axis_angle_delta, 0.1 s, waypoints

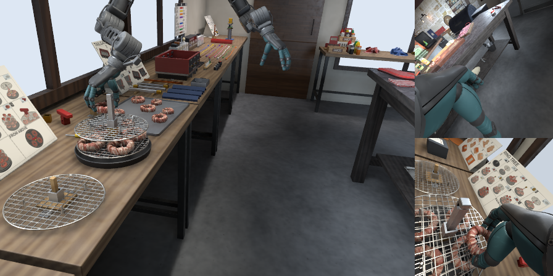R 315 -658 1007, 0 1 -100, -25 -97 -1, 58, tips 15 10 125, 23 82 126, 6 82 125, -10 42 56. L 562 45 1103, 0 0 -100, -100 0 0, 96, tips 15 12 123, 21 -106 124, 4 -106 125, -13 -107 122. Base. Camera 1245 -1207 1368, -58 70 -42, 75 66 5

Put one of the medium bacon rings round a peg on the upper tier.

right position: 0.0 0.0 -0.2; rotation: -0.58 -0.23 -0.79 0.6; gripper: 4.4; thumb: 0.1 1.4 -0.1; index: 0.0 -0.7 0.0; middle: 0.0 -0.8 -0.1; ring: 0.0 0.0 0.1
left position: 0.0 0.0 0.0
base: 0.0 -0.1 0.0
